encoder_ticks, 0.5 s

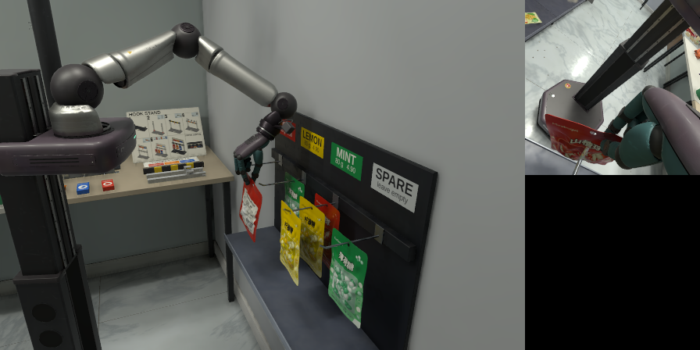R joints -45 73 -55 81 -137 -90 -33, 474 70 1113, 1 0 -100, -97 -26 -1, 0, tips 15 37 125, 17 53 125, 6 44 70, -10 40 62, -22 39 57. Torso joints 977. Camera 438 -948 1522, 7 93 -36, 100 -8 0
1538,2879,1419,2970,485,1021,1671,0,15,37,125,17,53,125,6,44,70,-10,40,62,-22,39,57,977

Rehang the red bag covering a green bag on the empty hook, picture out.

1549,2841,1400,3079,570,997,1778,0,16,42,123,17,49,124,6,44,71,-10,41,63,-21,39,57,978
